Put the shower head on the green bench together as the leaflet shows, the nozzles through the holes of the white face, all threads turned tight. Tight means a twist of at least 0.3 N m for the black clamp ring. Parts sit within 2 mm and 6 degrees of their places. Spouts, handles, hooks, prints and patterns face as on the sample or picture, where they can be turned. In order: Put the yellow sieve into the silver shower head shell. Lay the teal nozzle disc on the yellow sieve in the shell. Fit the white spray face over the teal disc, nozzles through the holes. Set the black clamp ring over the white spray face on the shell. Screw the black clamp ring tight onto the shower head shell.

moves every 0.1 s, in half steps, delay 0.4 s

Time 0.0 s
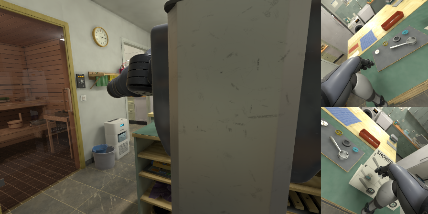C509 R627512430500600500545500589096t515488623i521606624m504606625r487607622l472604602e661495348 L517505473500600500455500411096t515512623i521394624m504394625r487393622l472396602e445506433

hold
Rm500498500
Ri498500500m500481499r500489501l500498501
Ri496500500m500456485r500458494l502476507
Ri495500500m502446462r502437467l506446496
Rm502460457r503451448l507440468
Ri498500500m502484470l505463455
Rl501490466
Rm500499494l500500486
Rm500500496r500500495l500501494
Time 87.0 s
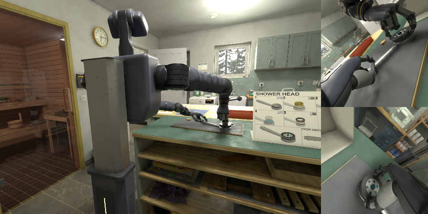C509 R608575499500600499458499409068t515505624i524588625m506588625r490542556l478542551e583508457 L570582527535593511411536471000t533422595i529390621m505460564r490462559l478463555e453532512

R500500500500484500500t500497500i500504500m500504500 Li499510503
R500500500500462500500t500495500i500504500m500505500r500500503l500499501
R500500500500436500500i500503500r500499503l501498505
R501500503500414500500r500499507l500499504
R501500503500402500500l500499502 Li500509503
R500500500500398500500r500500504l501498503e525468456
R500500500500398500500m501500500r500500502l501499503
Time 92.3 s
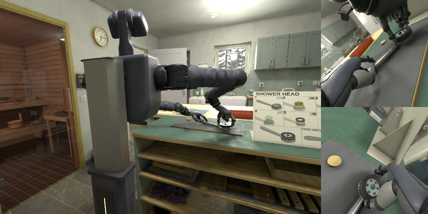C509 R608575499500600500581500441066t515506624i524587625m506587625r490543556l478542551e593498439 L570582527535593511412536471000t533422595i529390621m505460564r490462559l478463555e453532512

hold
hold
R502500501500526500500
R502500501500564500500
R500500500499560502500
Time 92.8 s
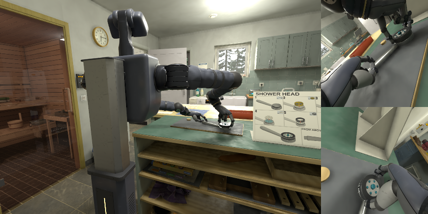C509 R608575499500600500558500418066t515506624i524587625m506587625r490543556l478542551e590501445 L570582527535593511412536471000t533422595i529390621m505460564r490462559l478463555e453532512

R500500500499528502500 Li499509502
hold
hold
R501500503501538498500 Li499509503
R501500503501572498500 Li500508503
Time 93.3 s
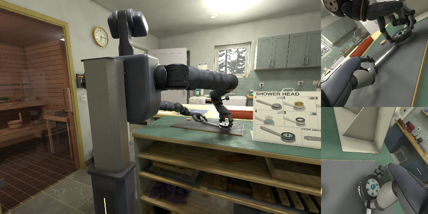C509 R608575499500600500527500404066t513506624i524587625m506588625r490543556l478542551e588503450 L570582527535593511412536471000t533422595i529390621m505460564r490462559l478463555e453532512

R499500502500554500500t509538494
Li499509503
R499500502502504501500t513537494 Li499509503
hold
R501500503500504500500t514538494
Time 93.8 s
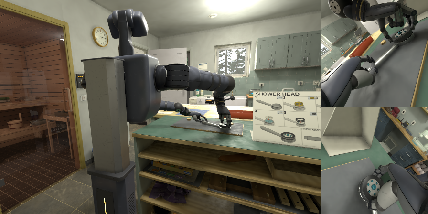C509 R608575499500600499496499400066t508507624i524587625m507588625r490543556l478542551e586505453 L570582527535593511411536471000t533422595i529390621m505460564r490462559l478463555e453532512

R501500503500516500500
R501500503500528500500t515538493
R501500503502522501500
hold
Rt516538493i496480498
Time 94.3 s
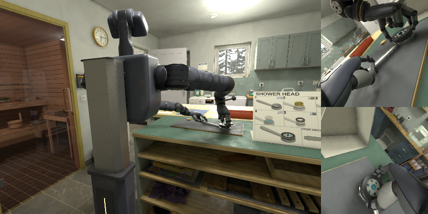C509 R608575499500600499491499400066t510506624i524587625m507588625r490543556l478542551e585506454 L570582527535593511412536471000t533422595i529390621m505460564r490462559l478463555e453532512

hold
R503500503500506500500
R503500503500520500500t518538493
R503500503501530498500 Li500509504
R503500503501524498500 Li500510504
Rt523538492i495479498m497478496 Li501512504
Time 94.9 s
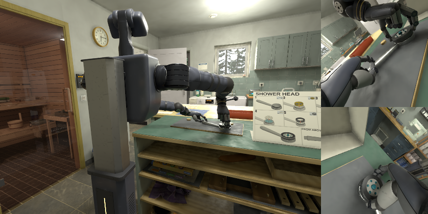C509 R608575499500600500481500402066t510507624i525587625m508589625r490543556l478542551e585507455 L570582527535593511412536471000t533422595i529390621m505460564r490462559l478463555e453532512

hold
Li501513504
Rt516529497i497484499m498483498 Li501513504
Rt507510501i498495500m499494500 Li501514504
Rt500499500i500501500m500501500
Rt501498500i500502500m500501500 Li501513504
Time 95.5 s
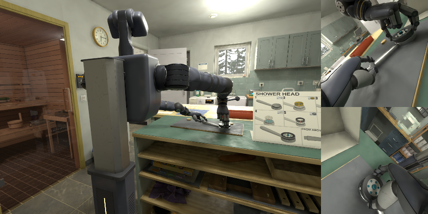C509 R608575499500600499470499405065t507508624i525587625m508590625r490543556l478542551e584507456 L570582527534593511412536470000t533422595i528387621m505460564r490462559l478463555e453532512

Rt503496500i500503500m500502500 Li501514504
Rt502496500i500503500m500502500
Rt504487500i499511500m499511500r500498504l500498504
Rt506490500i499509500m499512499r500499503l500499503 Li500514504
Rt506494501i499503500m499506500r500498506l501498506
Rt505499501i499498500m499497500r500500504
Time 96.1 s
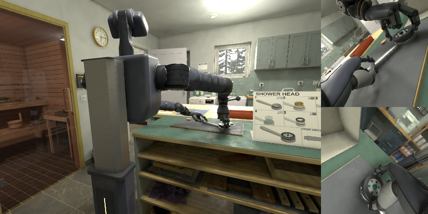C509 R609575499500600499467500405072t506505624i526591625m508594625r490543556l478542551e584507456 L571582527534593511412536470000t533422595i529389621m505460564r490462559l478463555e453532512

Rt503501500m499494500r500500504l500500503
Rr500500502l500500502
R500496500r500500502l500500502 Li500514504
R500484500
R501468498r500499502e507474492 L494506498i500515504
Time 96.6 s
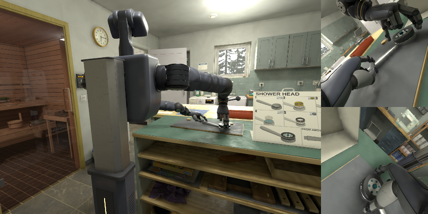C509 R608575499500600500467500406092t513493624i524599625m507603625r490541562l479539557e584507456 L571582527534593511412536470000t533422595i529389621m505460564r490462559l478463555e453532512

R501446496e511452489 L494492498
R505428491e513442484 L494472498
R516426476e519446473 L487446495i500510502
R526434461 L475426493i500498499
R535442449e518448458 L460420487i500490498
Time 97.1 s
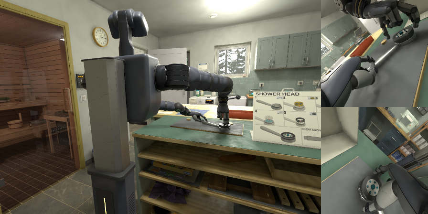C509 R608571499500600500467500406088t515495624i524598625m506599625r490541565l478539559e585505455 L571582527534593511412536470000t533422595i529390621m505460564r490462559l478463555e453532512

R537450443e517448457 L451426483i500489497
R530460456e511462466 L456442485i500492498
R520474471e505476476 L469462492
R509488487 L484482496
hold
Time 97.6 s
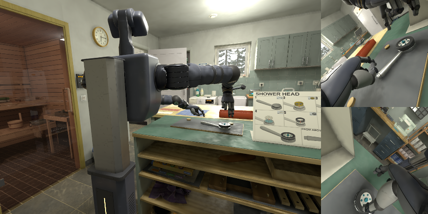C509 R614553491500600500467500406088t515495624i524598625m506599625r490540566l478539559e590490447 L565567525533594511411535470000t533422595i529399624m505460564r490462559l478463555e447526519

hold
hold
hold
hold
R498500499
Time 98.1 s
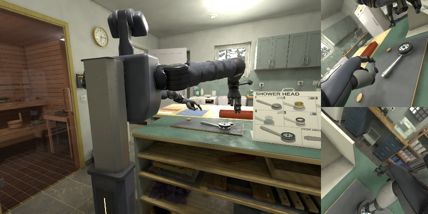C509 R619547484500600500467500406088t515495624i524598625m506599625r490540566l478539559e591484441 L558558523533594511411535470000t533422595i529391622m505460564r490462559l478463555e441523524

R498500499
hold
hold
hold
hold
hold
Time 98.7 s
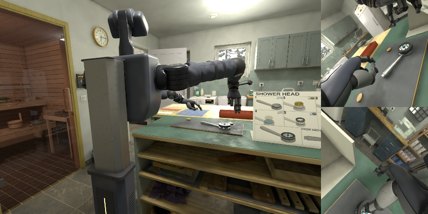C509 R619547484500600500467500406088t515495624i524598625m506599625r490540566l478539559e591484441 L558558523533594511411535470000t533422595i529391622m505460564r490462559l478463555e441523524

hold
hold
hold
hold
hold
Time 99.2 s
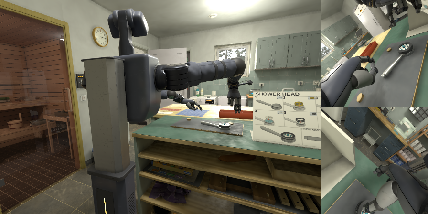C509 R619547484500600500467500406088t515495624i524598625m506599625r490540566l478539559e591484441 L558558523533594511411535470000t533422595i529391622m505460564r490462559l478463555e441523524

hold
hold
hold
hold
hold
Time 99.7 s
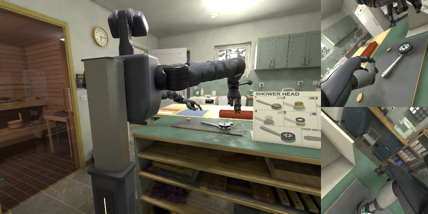C509 R619547484500600500467500406088t515495624i524598625m506599625r490540566l478539559e591484441 L558558523533594511411535470000t533422595i529391622m505460564r490462559l478463555e441523524

done
